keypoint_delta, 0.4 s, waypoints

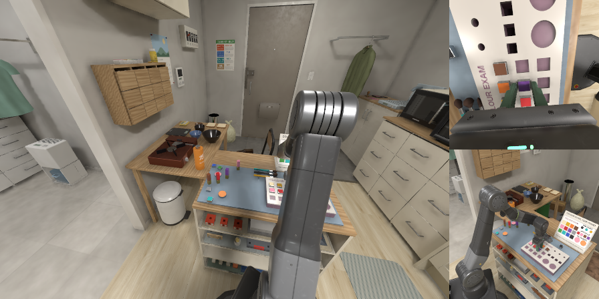R 329 575 535, 0 100 0, -20 0 -98, 31. Base. Camera 639, 0 52 85, 100 0 0

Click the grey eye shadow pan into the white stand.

R454484506501499500501499500 B500500500
